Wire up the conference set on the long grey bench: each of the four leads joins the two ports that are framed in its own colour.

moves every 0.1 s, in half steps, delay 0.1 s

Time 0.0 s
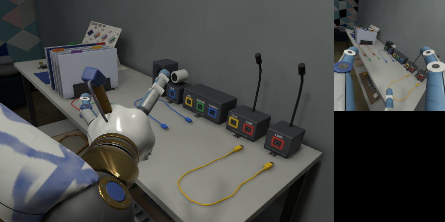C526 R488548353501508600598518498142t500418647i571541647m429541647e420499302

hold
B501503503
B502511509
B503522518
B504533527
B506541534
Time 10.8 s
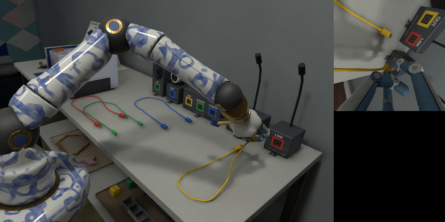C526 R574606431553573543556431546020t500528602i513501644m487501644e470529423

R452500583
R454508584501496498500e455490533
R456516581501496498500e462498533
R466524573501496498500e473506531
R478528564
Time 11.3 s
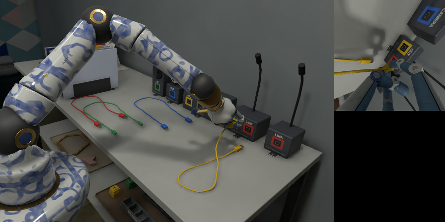C526 R561608453554571545553430548020t500528602i513501644m487501644e457524431

R493530548500498500500
R503526533
R506518516
R505510508
hold
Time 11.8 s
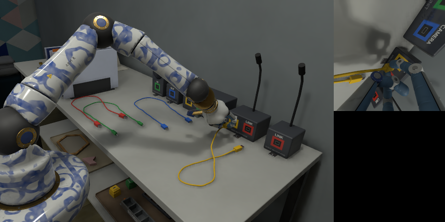C526 R560615463554571546552429548020t500528602i513501644m487501644e456529436

R500500500
hold
hold
R503502507501502498500
R506506513503504499500
R506506516
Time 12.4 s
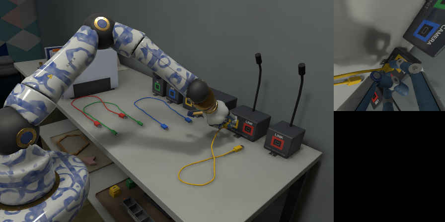C526 R561615464555570546552429547020t500528602i513501644m487501644e456529437

R508504514503502499500
R509502513
R507500507
R507498507
R509498508
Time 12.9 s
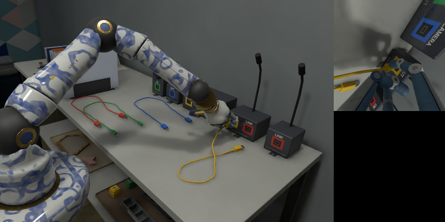C526 R563616467555570546552428546020t500528602i513501644m487501644e457532438

R511500509
R512500510
R516498512
R518500516
R518500516
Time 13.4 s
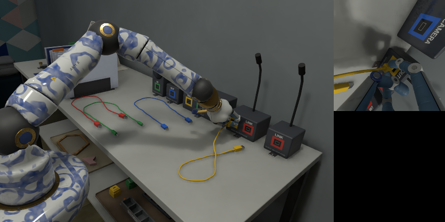C526 R566616469555570546553428546020t500528602i513498643m487498642e459534438

R520500517
R516502515
R510504511
R499504502
R492504495
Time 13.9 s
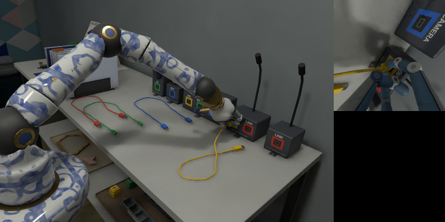C526 R568615471555570546553428546022t500528602i513494641m487494641e460535438

R488504492
R491504492
R494502494
hold
hold
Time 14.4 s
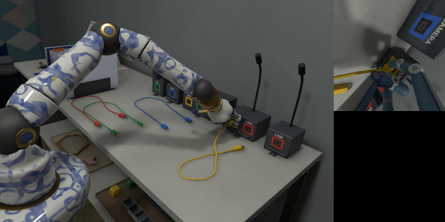C526 R566616470555569546552428546020t500528602i513501644m487501644e459534438

hold
Rt500500499i499502498m501502498
Ri510506498m490506498
hold
Rt500500501i510505498m490505498
R500498500i505505502m496504502
Ri499503504m502503504
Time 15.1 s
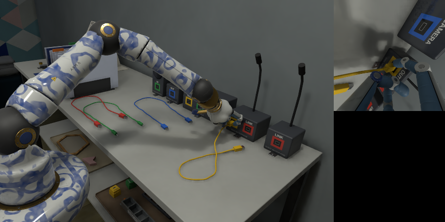C526 R565616469555569546552428546033t500528601i521507642m478507642e459533438

Ri496502504m505502504
hold
Ri496500501m503500501
hold
hold
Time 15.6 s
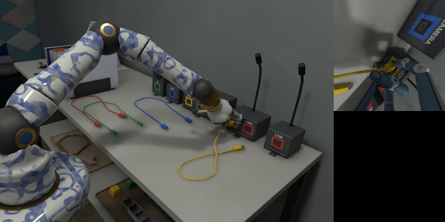C526 R565616469555569546552428546032t500528602i520510646m481510646e459533438

R494484494
R488466485
R483452470
R483448456499502502500e477460481
R486456437498502503500e483464478
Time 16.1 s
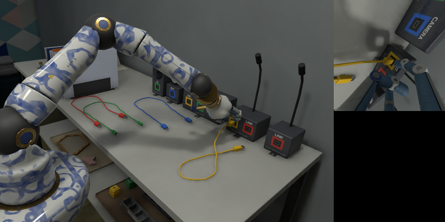C526 R563610466555569546552428545031t500528602i518510646m481510646e456528435

R491470421497502505500
R497488411497504505500
R501504413497504505500
R502522426497502505500
R501536442
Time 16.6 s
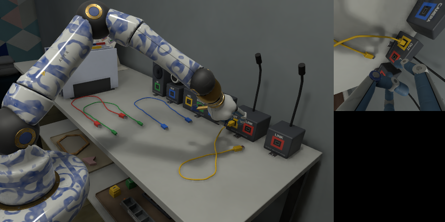C526 R561604445554572543556431545031t500528602i518510646m481510646e456521428

R501540465
R499536483
R500524496
R501512498
hold
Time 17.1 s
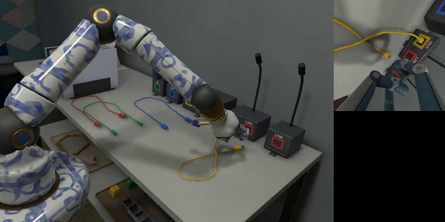C526 R562612436553573542557432546031t500528602i518510646m481510646e461523426

R500502500
hold
hold
R505506508499510502500e495510516
R510512518500520500500e490516527
